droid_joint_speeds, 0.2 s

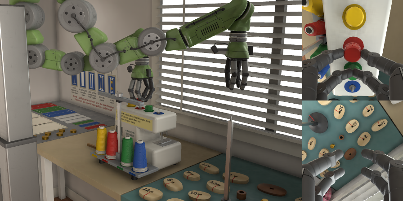R joints 45 33 64 19 111 158 17, 465 -587 391, 0 0 -100, 66 75 0, 30, tips 19 -23 147, 18 23 146, -18 23 146, -18 -23 146. L joints -48 8 61 47 113 156 -19, 404 -167 279, 0 0 -100, 100 0 0, 25, tips 18 20 146, 18 -21 146, -18 -6 141, -18 6 141. Torso joints 836. Base. Camera -578 -1281 606, 66 72 -22, 73 -68 1

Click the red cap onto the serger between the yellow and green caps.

[0.00, 0.00, -0.01, 0.00, 0.00, 0.00, 0.00, 0.76, 0.000, 0.000, 0.000, 0.000, 0.000, 0.000, 0.000, 0.000, 0.000, 0.000, 0.000, 0.000, 0.02, 0.10, -0.08, -0.09, 0.01, -0.01, 0.00, 0.93, 0.000, -0.124, -0.105, 0.000, 0.146, -0.166, 0.000, 0.152, -0.144, 0.000, -0.148, -0.146, 0.000, 0.000, 0.000, 0.00]
